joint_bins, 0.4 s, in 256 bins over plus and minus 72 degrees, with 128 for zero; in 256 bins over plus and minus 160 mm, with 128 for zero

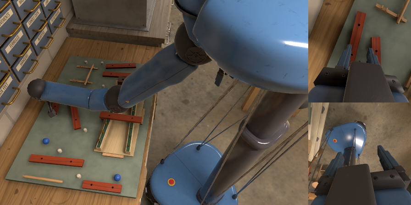R joints 4 -40 142 0 -102 0, 196 -223 97, 0 0 -100, -7 -100 0, 94. L joints 40 31 58 28 -80 -73, 588 507 72, 43 -25 -87, -50 -86 0, 44. Torso joints 740. Base. Camera -205 588 930, 47 -40 -79, -61 -79 4

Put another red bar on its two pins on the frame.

128 128 128 128 128 128 255 128 140 105 130 133 116 118 128 128 128 128
